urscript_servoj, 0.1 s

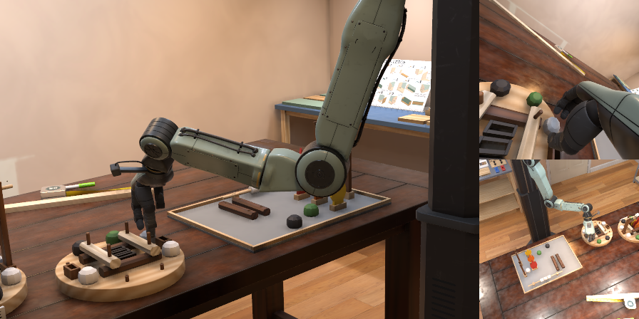R joints -32 12 94 -30 -85 54, 588 210 984, 0 0 -100, 91 -42 0, 40, tips 19 26 148, 31 86 150, 8 86 150, -14 51 73. Torso joints 831. Base. Camera -618 1059 1504, 70 -67 -25, -70 -71 -5
servoj([-0.5598, 0.2057, 1.6471, -0.5296, -1.4787, 0.9455])
rq_move(166)
set_thumb([0.019, 0.026, 0.148])
set_index([0.031, 0.086, 0.150])
set_middle([0.008, 0.086, 0.150])
set_ring([-0.014, 0.051, 0.073])
set_torso([0.831])
set_base([0.000, 0.000, 0.0000])

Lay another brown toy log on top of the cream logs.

servoj([-0.5599, 0.2101, 1.6588, -0.5289, -1.4939, 0.9362])
rq_move(164)
set_index([0.031, 0.086, 0.149])
set_ring([-0.014, 0.050, 0.077])
